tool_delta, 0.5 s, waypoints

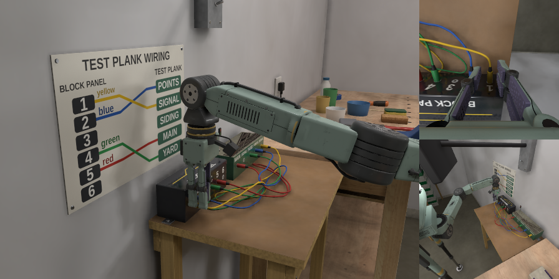R -16 380 820, 1 100 0, -42 0 -91, 30. Base. Camera 1304, 0 28 96, 100 0 0

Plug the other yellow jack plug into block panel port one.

R561429454501500501566 B500500500
